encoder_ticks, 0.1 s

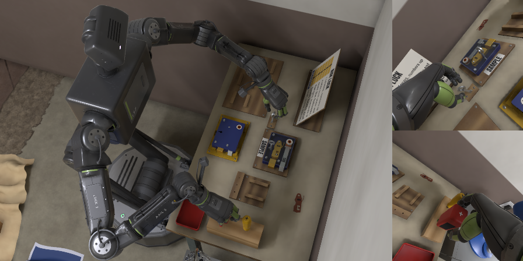R joints 50 58 -50 123 45 -83 57, 471 -243 192, 1 2 -100, 100 -5 0, 60, tips 15 10 124, 23 84 125, 7 84 125, -10 41 64, -21 38 59. L joints 29 42 -31 101 44 -67 11, 522 237 82, 0 0 -100, -94 35 0, 26, tips 15 -26 124, 24 -67 125, 6 -67 125, -10 -40 67, -21 -39 60. Torso joints 445. Base. Camera 669 -725 1755, -22 42 -88, 94 33 -7
2621,2711,1481,3447,2560,1102,2698,60,15,10,124,23,84,125,7,84,125,-10,41,64,-21,38,59,2381,2527,1693,3200,2544,1283,2176,26,15,-26,124,24,-67,125,6,-67,125,-10,-40,67,-21,-39,60,445,0,0,2048

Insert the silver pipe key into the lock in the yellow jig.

2690,2712,1486,3453,2619,1056,2693,59,15,10,124,23,84,125,7,84,125,-10,41,65,-21,38,59,2374,2525,1691,3193,2539,1295,2173,25,15,-26,124,24,-66,125,6,-67,125,-10,-40,66,-21,-39,60,444,0,0,2048
